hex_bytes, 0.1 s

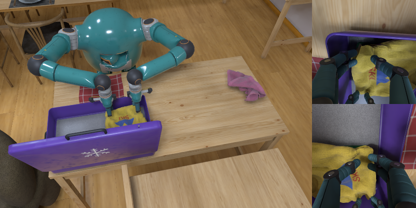R -231 1015 742, -2 100 6, -21 -6 98, 15, tips 0 -16 145, 12 17 147, -12 15 146. L -93 1015 772, -2 100 4, 21 5 -98, 29, tips 0 23 145, 12 -23 146, -12 -23 146. Base. Camera 1097, 1 79 61, 100 -1 0

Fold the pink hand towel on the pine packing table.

81281B7908447F4801D308007AE8018008357FF80085580C8167E17907CB8087F7C43800800800800800800800800800800800800
